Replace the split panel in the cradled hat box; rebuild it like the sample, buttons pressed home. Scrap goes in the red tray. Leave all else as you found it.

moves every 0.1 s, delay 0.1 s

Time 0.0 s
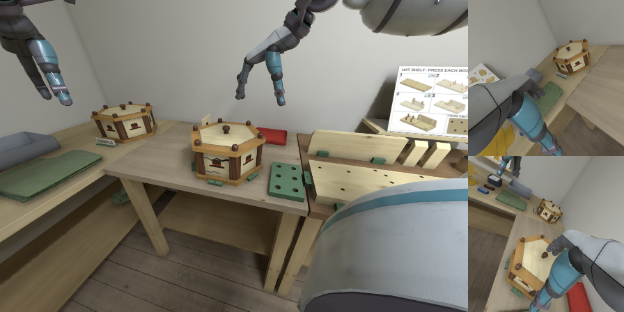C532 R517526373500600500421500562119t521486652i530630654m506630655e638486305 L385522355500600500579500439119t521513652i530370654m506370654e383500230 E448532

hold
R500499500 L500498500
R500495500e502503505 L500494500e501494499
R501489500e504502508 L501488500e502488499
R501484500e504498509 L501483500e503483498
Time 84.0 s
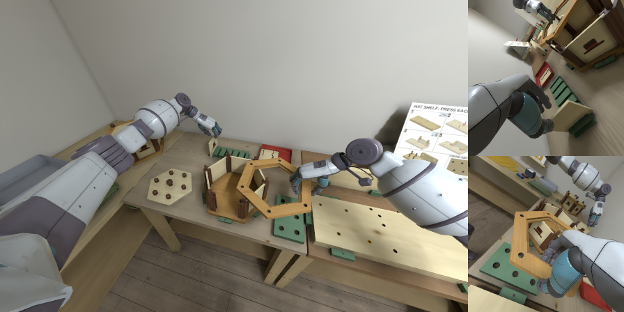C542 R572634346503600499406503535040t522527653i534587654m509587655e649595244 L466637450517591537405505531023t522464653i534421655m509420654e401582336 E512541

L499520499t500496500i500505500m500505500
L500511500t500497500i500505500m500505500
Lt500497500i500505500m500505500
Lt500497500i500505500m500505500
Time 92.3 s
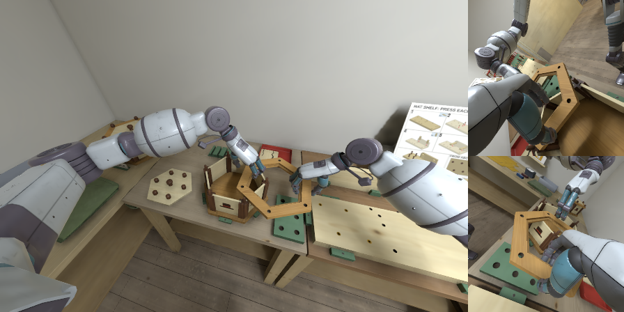C542 R572635346503600499406504535040t522527653i534587654m508587655e649595244 L512624365510596525413496549064t521484653i533400655m509400654e383580328 E512541

L503530503e499510496
L500525500
L500516500
L500509500
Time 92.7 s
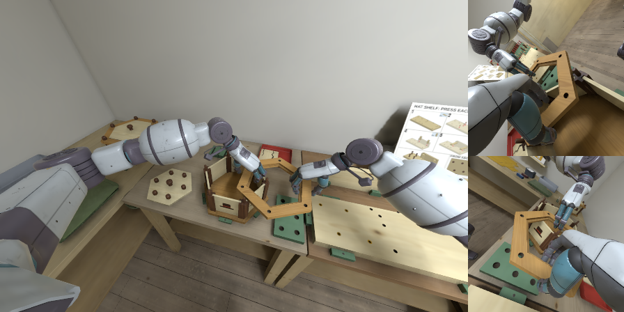C542 R572634346504600499406504535040t522527653i534587654m508587655e649595244 L513634365509596526410497544064t521484653i533400655m509400654e383584326 E512541

L500505500
hold
hold
hold
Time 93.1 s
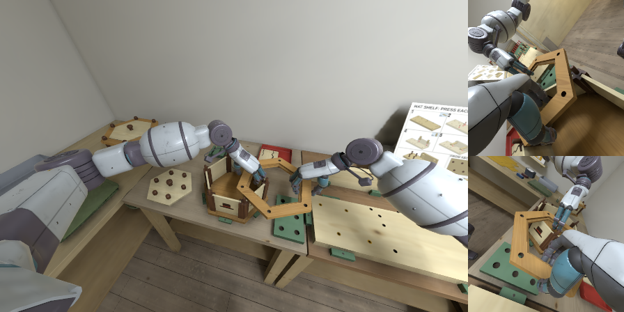C542 R572634346504600499406504535040t522527653i534587654m508587655e649595244 L513635366509596526410497544064t521484653i533400655m509400654e383584326 E512541

L499501500t501496500i500502500m500502500
L499501501501499501500t501493500i500505500m500505500
hold
L500500500500500500500t500496500i500505500m500505500
Lt500497500i500505500m500505500
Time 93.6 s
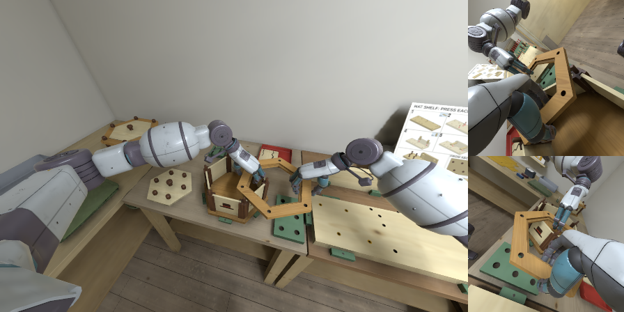C542 R572634346503600499406504535040t522527653i534587654m508587655e649595244 L513635366508596527410496544053t522478653i533405655m509405654e382584326 E512541

Lt500497500i500505500m500505500
Lt500497500i500506500m500505500
Lt500496500i500506500m500505500
Lt499496500i500500499m500505500
